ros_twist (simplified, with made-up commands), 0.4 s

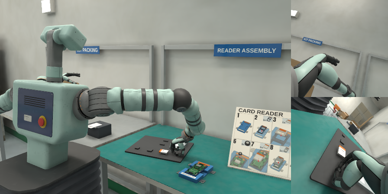R 483 -362 13, 0 0 -100, 15 99 0, 5, tips 14 26 90, 15 50 91, 5 36 58. L 442 310 375, 62 -76 -23, -76 -49 -44, 81, tips 13 10 103, 18 -89 104, 3 -89 105. Base. Camera -609 -870 566, 83 53 -20, 54 -84 -1

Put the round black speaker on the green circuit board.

right_twist: {linear: {x: 0.002, y: 0.000, z: 0.017}, angular: {x: 0.00, y: 0.00, z: 0.00}}
right_gripper: {position: 0.000}
right_thumb: {thumb_x: 0.002, thumb_y: 0.003, thumb_z: 0.000}
right_index: {index_x: 0.000, index_y: -0.003, index_z: 0.000}
right_middle: {middle_x: 0.000, middle_y: 0.000, middle_z: -0.008}
left_twist: {linear: {x: 0.000, y: 0.000, z: 0.000}, angular: {x: 0.00, y: 0.00, z: 0.00}}
left_gripper: {position: 0.081}
left_thumb: {thumb_x: 0.000, thumb_y: 0.000, thumb_z: 0.000}
left_index: {index_x: 0.000, index_y: 0.000, index_z: 0.000}
left_middle: {middle_x: 0.000, middle_y: 0.000, middle_z: 0.000}
cmd_vel: {linear: {x: 0.000, y: 0.000}, angular: {z: 0.000}}
